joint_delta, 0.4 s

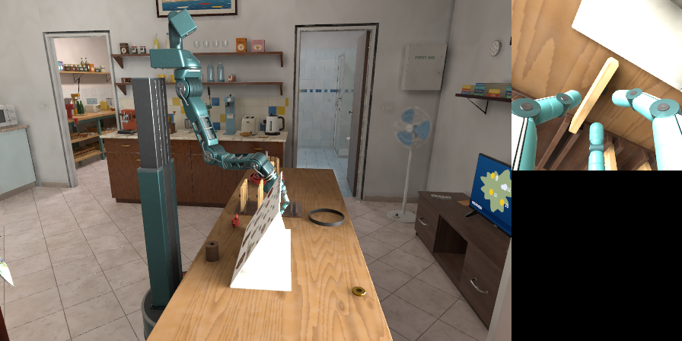R joints 32 20 79 22 -65 147, 502 -219 58, 0 2 -100, -100 4 0, 44, tips 0 -30 152, 26 15 153, -26 15 152. Torso joints 798. Base. Camera 530 -1554 635, -8 96 -28, 100 8 0

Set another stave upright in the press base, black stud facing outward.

R512512429520550461500t500500500i500500500m500500500 B500500500
